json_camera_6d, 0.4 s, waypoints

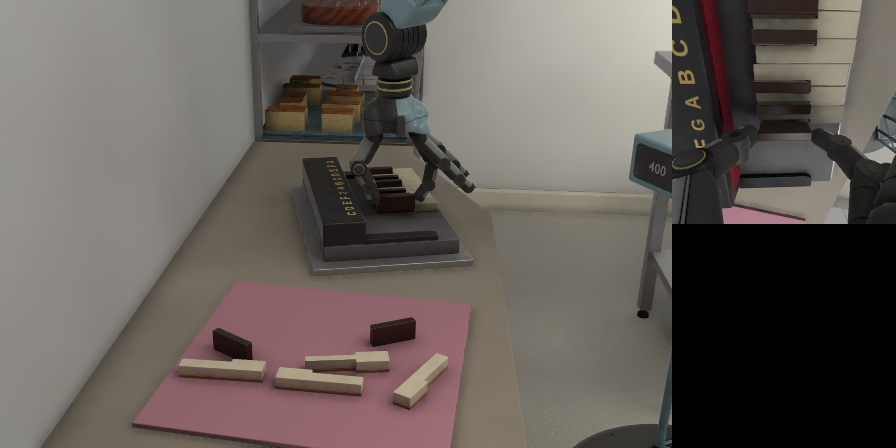R 107 -59 1490, 4 92 40, 99 -7 7, 61, tips 0 -41 176, 30 126 155, 0 42 179, -30 123 158. Base. Camera 610, 0 -92 -39
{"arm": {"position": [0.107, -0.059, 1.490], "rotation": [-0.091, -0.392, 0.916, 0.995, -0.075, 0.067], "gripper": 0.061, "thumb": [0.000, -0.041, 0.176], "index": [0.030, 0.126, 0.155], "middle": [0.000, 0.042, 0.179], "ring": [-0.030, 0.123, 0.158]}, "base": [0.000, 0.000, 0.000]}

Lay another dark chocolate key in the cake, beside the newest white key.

{"arm": {"position": [0.107, -0.051, 1.495], "rotation": [-0.091, -0.392, 0.915, 0.995, -0.066, 0.070], "gripper": 0.045, "thumb": [0.000, -0.037, 0.176], "index": [0.030, 0.126, 0.155], "middle": [0.000, 0.037, 0.178], "ring": [-0.030, 0.125, 0.156]}, "base": [0.000, 0.000, 0.000]}
